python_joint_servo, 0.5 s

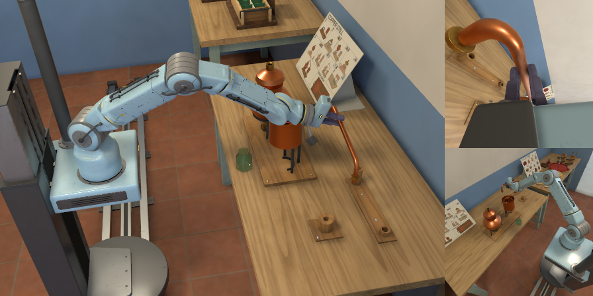R joints 24 52 22 80 22 -28 -103, 838 -150 264, 94 -17 -30, 26 -22 94, 14. Torso joints 490. Base. Camera 327 -1340 1176, 9 78 -62, 99 -16 -6
arm.servo_j([0.416, 0.903, 0.392, 1.397, 0.379, -0.486, -1.802])
arm.gripper.move(0.014)
torso.move(0.490)
base.move(0.000, 0.000, 0.000)

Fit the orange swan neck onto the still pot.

arm.servo_j([0.229, 0.664, 0.296, 1.654, 0.637, -0.586, -1.811])
arm.gripper.move(0.008)
